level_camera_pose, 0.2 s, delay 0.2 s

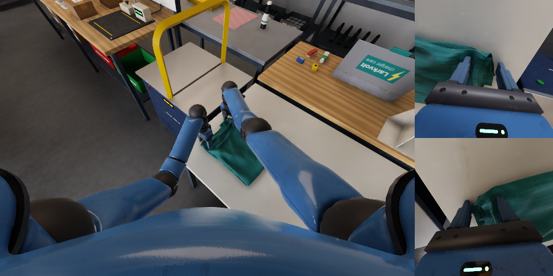R 133 757 556, 12 98 -12, 70 -18 -69, 58. L -10 750 409, 14 98 -10, -71 17 68, 58. Base. Head 0 60. Camera 776, 0 86 50, 100 0 0
R533689389512598488570482431058 L498687352514598490429517568058 B500500500 E500500

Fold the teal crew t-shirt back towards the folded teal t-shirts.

R533690389513598487570482431058 L497688352
